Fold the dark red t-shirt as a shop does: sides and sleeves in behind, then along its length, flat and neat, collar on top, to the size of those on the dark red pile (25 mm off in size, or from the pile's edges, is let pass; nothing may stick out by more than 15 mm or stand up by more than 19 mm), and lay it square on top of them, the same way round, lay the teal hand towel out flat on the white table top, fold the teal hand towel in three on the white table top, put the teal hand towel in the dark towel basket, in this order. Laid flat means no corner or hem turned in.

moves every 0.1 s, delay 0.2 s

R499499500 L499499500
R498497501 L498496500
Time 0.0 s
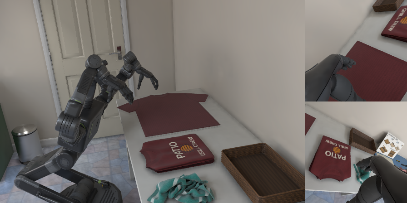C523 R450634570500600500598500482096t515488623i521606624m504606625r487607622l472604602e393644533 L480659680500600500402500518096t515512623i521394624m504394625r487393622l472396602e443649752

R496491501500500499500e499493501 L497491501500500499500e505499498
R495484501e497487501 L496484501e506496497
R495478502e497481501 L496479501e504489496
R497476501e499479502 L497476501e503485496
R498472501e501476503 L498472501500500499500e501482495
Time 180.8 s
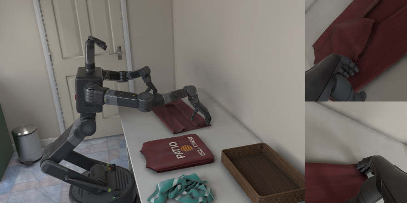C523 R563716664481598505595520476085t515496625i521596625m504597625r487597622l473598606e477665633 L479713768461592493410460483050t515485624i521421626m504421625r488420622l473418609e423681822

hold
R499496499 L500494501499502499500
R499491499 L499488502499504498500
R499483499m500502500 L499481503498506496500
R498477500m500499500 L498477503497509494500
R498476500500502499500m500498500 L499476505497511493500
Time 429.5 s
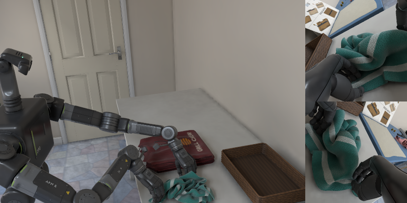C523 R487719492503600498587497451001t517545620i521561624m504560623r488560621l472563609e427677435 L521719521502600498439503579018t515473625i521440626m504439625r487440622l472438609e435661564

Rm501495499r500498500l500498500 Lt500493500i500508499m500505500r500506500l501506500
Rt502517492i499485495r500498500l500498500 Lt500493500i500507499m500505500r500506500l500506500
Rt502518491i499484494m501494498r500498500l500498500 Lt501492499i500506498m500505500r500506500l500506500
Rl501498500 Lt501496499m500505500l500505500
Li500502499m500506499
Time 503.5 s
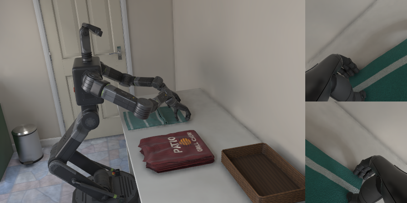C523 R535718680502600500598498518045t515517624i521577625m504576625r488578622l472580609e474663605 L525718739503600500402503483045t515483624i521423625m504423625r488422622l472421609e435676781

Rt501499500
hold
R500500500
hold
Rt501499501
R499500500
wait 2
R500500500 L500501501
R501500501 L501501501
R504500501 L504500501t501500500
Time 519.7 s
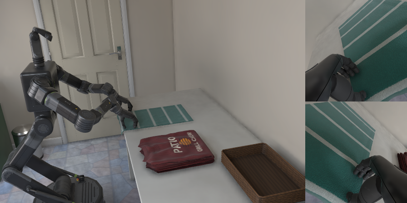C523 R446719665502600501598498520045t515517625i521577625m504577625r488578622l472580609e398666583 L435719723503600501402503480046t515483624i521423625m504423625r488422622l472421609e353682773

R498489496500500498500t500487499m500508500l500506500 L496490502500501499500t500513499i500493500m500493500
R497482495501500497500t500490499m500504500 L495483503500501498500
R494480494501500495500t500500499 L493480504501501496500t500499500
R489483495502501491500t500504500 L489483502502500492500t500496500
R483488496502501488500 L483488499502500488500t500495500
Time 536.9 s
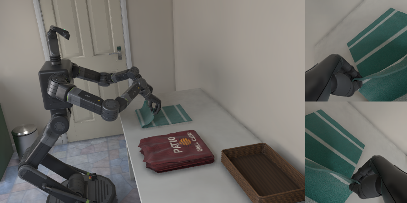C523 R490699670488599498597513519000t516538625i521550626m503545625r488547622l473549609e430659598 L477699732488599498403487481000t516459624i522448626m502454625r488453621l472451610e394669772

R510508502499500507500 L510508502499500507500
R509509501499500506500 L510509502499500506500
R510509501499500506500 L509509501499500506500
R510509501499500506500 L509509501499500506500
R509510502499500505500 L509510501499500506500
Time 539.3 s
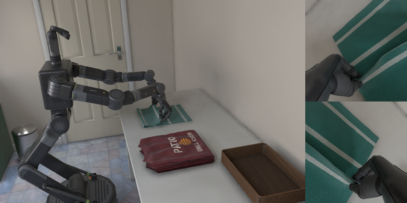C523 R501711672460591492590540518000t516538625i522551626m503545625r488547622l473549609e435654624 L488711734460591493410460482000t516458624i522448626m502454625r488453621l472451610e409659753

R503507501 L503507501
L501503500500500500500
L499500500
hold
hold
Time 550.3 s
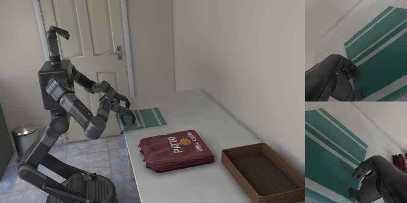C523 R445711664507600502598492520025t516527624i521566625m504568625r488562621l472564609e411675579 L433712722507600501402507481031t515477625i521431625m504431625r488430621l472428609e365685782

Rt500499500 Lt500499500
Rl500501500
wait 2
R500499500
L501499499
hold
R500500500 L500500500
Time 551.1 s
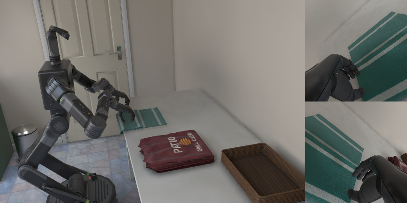C523 R445707663510599503598490519030t515524625i521569625m504570625r488570621l473572609e412674579 L433707722509600502402509481031t515476624i521430626m504430625r488430621l472428609e366684783

hold
hold
B497500500
B486500500
L499499500500500499500 B470500501
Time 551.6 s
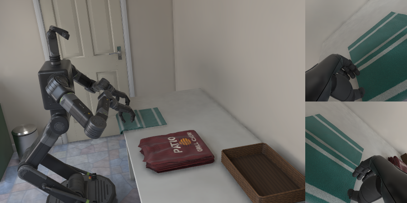C523 R445707663510599503598490519030t515524625i521569625m504570625r488570621l473572609e411674579 L433707722509600502402510481031t515476624i521430626m504430625r488430621l472428609e366685783

L495497499 B457500501
B453500501
B458500501
B469500501
B486500500
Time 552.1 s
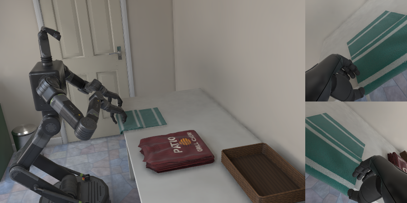C523 R428707661510599503598489519030t515524625i521569625m504570625r488570621l473572609e396674576 L416707719510599502402510481031t515476624i521430626m504430625r488430621l472428609e350685780

hold
hold
hold
hold
hold
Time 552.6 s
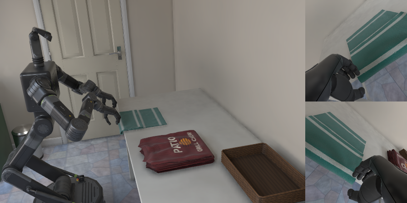C523 R422708659510599503598490519030t515524625i521569625m504570625r488570621l473572609e388674575 L410708718510600502402510481031t515476624i521430626m504430625r488430621l472428609e342685778

hold
hold
hold
R499500500500500498500t500498500i500502500m500502500r500502500l500502500 L499500500500500498500t500502500i500498500m500498500r500498500l500498500
R496499499501500495500t500493500i500508500m500507500r500508500l500508500 L497499500501500495500t500508500i500493500m500493500r500493500l500492500
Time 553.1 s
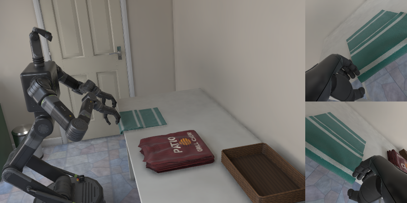C523 R421707659510599503598490519030t515524625i521569625m504570625r488570621l473572609e388674574 L409707718510599502402510481031t515476624i521430626m504430625r488430621l472428609e342685778

R494500498501500492500t500487500i500513500m500512500r500512500l500511500 L494500500502500492500t500513500i500487500m500487500r500488500l500488500
R493501497502500489500t500483500i500516500m500516500r500513500l500516499 L493500500502500489500t500517500i500484500m500484500r500484500l500484500
R492502497502500487500t500486500i500513500m500513500r500513500l500512499 L492502500502500487500t500513500i500487500m500487500r500487500l500488499
R491502497503500485500 L492502500502500485500
R491503497503500485500 L492504500503500485500
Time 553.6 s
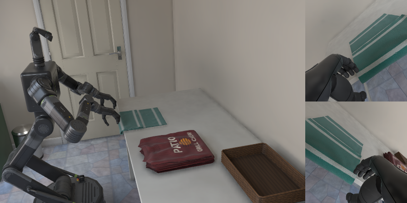C523 R420708658521598504596479519054t515513625i521582626m504581625r488581622l472584609e385676573 L408708718521598504404521481055t515488625i521418626m504418625r488418621l472415609e338686779

R492504497502500485500 L492504499503500485500
R494505498502501485500e487508496 L493504499503500484500
R494506498503501484500e487508497 L494505500503500484500
R495506499503500484500 L496506500502500484500
R496506500502500484500 L496506500502500484500e486502501
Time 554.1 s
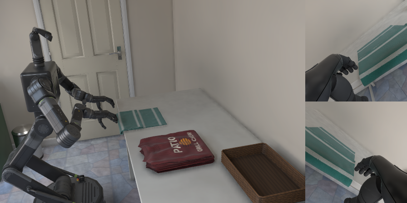C523 R417709657546588509587453517070t515504625i521589626m504589625r488590622l472591609e377680569 L405709718546588510413547483070t515495625i521411626m504411625r488411621l473412610e327689780

R497507499502500484500 L496507499503500485500
R497508500503500484500 L497508500503500485500
R497509500503500485500 L498509499503500484500
R497510500503500485500 L498510500503500484500
R498511499503500484500 L498511500502500484500
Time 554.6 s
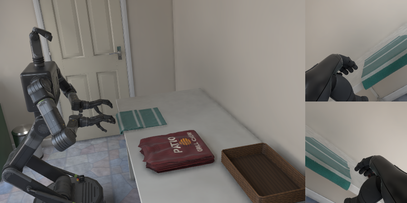C523 R415712657569571513570430514070t515504625i521589626m504589625r488590622l472591609e371685568 L403712718569571514430570486070t515495625i521411626m504411625r488410621l473413610e319690780

R499511499502500484500e497509508 L498511500502500484500
R499511500502500485500e499509510 L499511499503500485500
R501510500503500485500 L500511500503500485500
R501511501503500485500 L501511500503500485500
R501512500503500485500 L502512501503500485500
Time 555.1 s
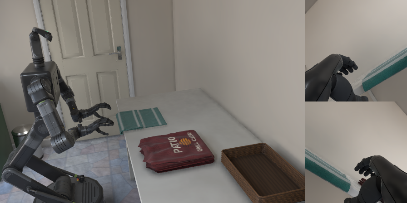C523 R414717657586548517547412509070t515504625i521589626m504589625r488590622l472591609e367690572 L402717718586548517453588491070t515495625i521411626m504411625r488410621l473413610e316694776

R501511501502500486500 L502510500502500486500
R502509501502500488500 L502509500502500488500
R502507500501500491500 L502507500501500491500
R502505500501500494500 L502505500501500494500
hold
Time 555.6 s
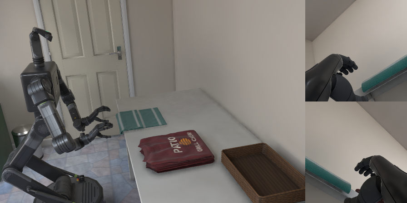C523 R415722657596521519521402504070t515504625i521589626m504589625r488590622l472591609e366696580 L403722718596521519479598496070t515495625i521411626m504411625r488410621l473413610e319699768

R501500500
L501500501500500500500
hold
hold
hold
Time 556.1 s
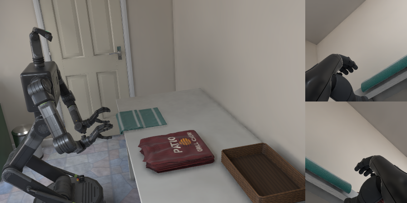C523 R415723657596518519518402503070t515504625i521589626m504589625r488590622l472591609e366696581 L403723718597517519483598497070t515495625i521411626m504411625r488410621l473413610e320700767

hold
R501500500
R502500500 L501500501
hold
R501500500
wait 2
R503500501500500499500 L503500500500500499500
R506500501500500498500 L506500501
R510499501500500497500 L510500501500500498500
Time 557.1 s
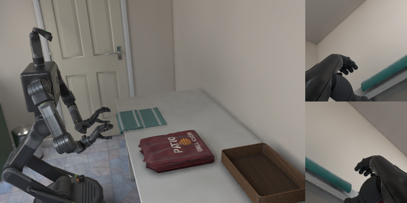C523 R416723657596518519518402503070t515504625i521589626m504589625r488590622l472591609e366696581 L404723718597517519483598497070t515495625i521411626m504411625r488410621l473413610e320700767

R513500501501500496500 L512500502501500497500
R516500502501500496500 L514500502501500495500
R517500503501501495500 L516500502501500495500
R518500503501501495500 L517500502501500495500
R518501503501500495500 L517501503501500495500
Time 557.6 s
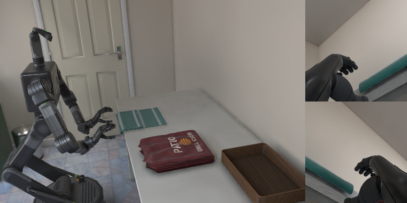C523 R421723658597512519512401502070t515504625i521589626m504589625r488590622l472591609e368697584 L408723719597512519488599498070t515495625i521411626m504411625r488410621l473413610e323700765

R516500502500500496500 L515500503500500496500
R514500501500500496500 L513500502500500496500
R511500501500500497500e507499508 L510499501
R508500501501500498500 L507500501501500498500
hold
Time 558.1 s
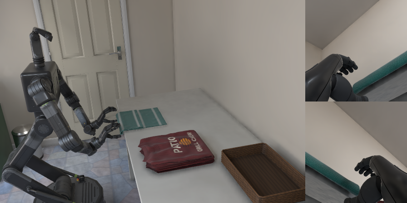C523 R430723659598503519503400501070t515504625i521589626m504589625r488590622l472591609e371698590 L417723720598504519497600499070t515495625i521411626m504411625r488410621l473413610e329701761

hold
hold
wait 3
R499499500
hold
hold
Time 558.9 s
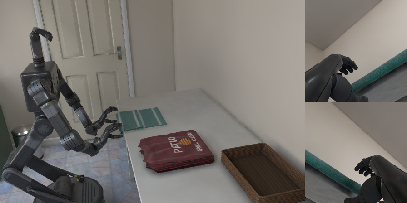C523 R432723659598501519501400500070t515504625i521589626m504589625r488590622l472591609e372698591 L418723720598502519498600500070t515495625i521411626m504411625r488410621l473413610e331701760

R500500500
Rt500502500i500498500m500497500r500497500l500495501 Lt500498500i500501500m500503500r500503500l499499500
R500499500t500504500i500496500m500495500r500495500l500493501 L500499500t500495500i500503500m500505500r500506500l499502500
R500498500t500504500m500495500r500495500 L500498500m500505500
Rt500504500i500496500m500495500r500495500l500496500 L499497500t500496500i500503500m500505500r500505500l500502499
R501497500t500504500i500496500m500495500r500495500l500496500 Lt500496500i500504500m500505500r500505500l500503499
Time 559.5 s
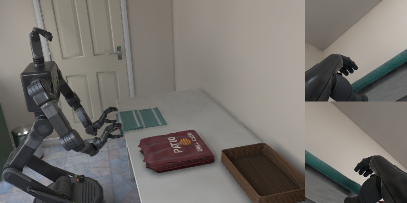C523 R431723659598501519501400500065t515506625i521587626m504586625r488586622l472585610e372698591 L418723720598502519498600500064t515493625i521413626m504414625r488414621l472414610e331701760

Rt500504500i500496500m500495500r500495500 L500498500t500496500m500505500r500505500l500503500
R500497500t500504500i500496500m500495500r500495500l500496500 L500498500t500496500i500504500m500505500r500505500l500505500
R500498500500500501500t500504500i500495500m500495500r500495500l500496500 L500497500t500496500i500504500m500505500r500505500l500505500
R500498500t500504500i500495500m500495500r500495500 L500497500500500501500t500496500i500504500m500505500r500505500
R500498500t500504500i500495500m500495500r500495500l500496500 Lt500496500i500505500m500505500r500505500l500505500
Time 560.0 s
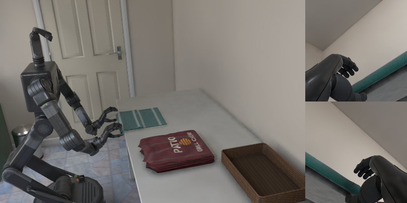C523 R431722659598502519502400500052t515512625i521581626m504578625r488579622l472579610e372697591 L418722720598502519498600500052t515487625i521418626m504422625r488422621l472419609e330701761

R500497500t500504500i500495500m500495500r500495500l500496500 L500498501t499496500i500505500m500505500r500504500l500505500e503498502
Rt500505500i500494500m500495500r500495500l500496500 L500497500t499496500i500506500m500505500r500504500l500505500
R500498500t500505500i500494500m500495500r500495500l500496500 L500497500t500495500i500506500m500505500r500504500l500505500
R500498500t500505500i500494500m500495500r500495500l500495500 L500498500t500495500i500506500m500505500r500504500l500505500
R500497500499500501500t500505500i500494500m500495500r500495500l500495500 L500498500t500495500i500506500m500505500r500504500l500505500
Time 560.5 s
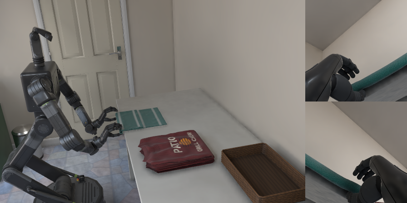C523 R431721659598502519502400500036t515519625i521571626m504569625r488570622l472573610e372697590 L418721720598503519497600500037t515481625i521427626m504430625r488429621l472428609e331700762

Rt500505500i500494500m500495500r500495500l500494500 L500497500t500495500i500506500m500505500r500504500l500505500
R500498500t500506500i500494500m500495500r500495500l500494500 L500497500499499501500t500495500i500507500m500505500r500504500l500505500
R500498500t500506500i500494500m500495500r500495500l501494500 L500498501t500495500i500507500m500505500r500504500l501505500
R500498500t500506500i500494500m500495500r500495500l501494500 L499498500t500494500i500507500m500505500r500504500l501505500
Rt500506500i500494500m500495500r500495500l500494500 L500498500t500494500i500507500m500506500r500504500l500505500
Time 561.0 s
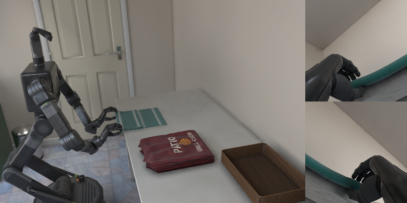C523 R431720659598503519503400501022t515526625i521563626m504563625r488563622l472564610e372696589 L418720720598504520497600499023t515474625i521436626m504437626r488435621l472435609e330700763

Rt500506500i500493500m500495500r500495500l500494500 Lt500494500i500507500m500506500r500504500l500505500
R500499500t500507499i500493499m500494499r500495500l500494500 Lt500494499i500507499m500506499r500504500l500505500
Rt500508499i500492499m500494499r500495500l500494500 Lt500494499i500508499m500507499r500504500l500505500
Rt500508500i500492499m500494500r500495500l500494500 Lt500494500i500507499m500506500r500504500l500505500
Ri500493499m500495500r500495500l500495499 Li500507499m500505500r500504500l500505500
